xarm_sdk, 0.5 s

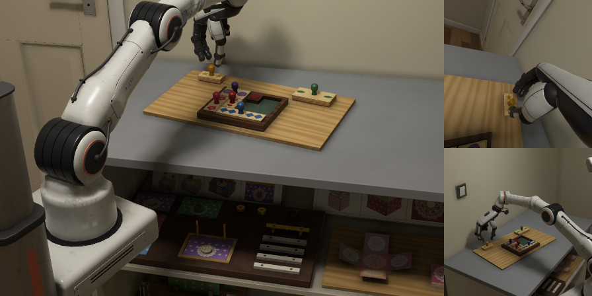R 815 187 889, -1 0 -100, 34 94 0, 39, tips 21 36 176, 34 97 178, 9 97 178, -14 57 93, -30 56 84. Camera -822 -986 1753, 71 49 -50, 56 -83 -3
arm.set_servo_cartesian([814.5, 186.5, 888.5, -179.8, -0.6, 160.2])
arm.set_gripper_position(244)
arm.move_thumb(21.5, 36.3, 176.4)
arm.move_index(33.7, 96.7, 177.8)
arm.move_middle(8.8, 96.9, 178.0)
arm.move_ring(-14.4, 56.7, 93.4)
arm.move_little(-30.2, 55.7, 84.3)

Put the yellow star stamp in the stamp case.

arm.set_servo_cartesian([817.8, 184.6, 859.4, -179.8, -0.6, 160.2])
arm.set_gripper_position(109)
arm.move_thumb(21.5, 46.3, 175.4)
arm.move_index(33.8, 88.6, 177.9)
arm.move_middle(8.8, 87.8, 177.1)
arm.move_ring(-14.5, 56.7, 93.4)
arm.move_little(-30.4, 55.7, 84.6)
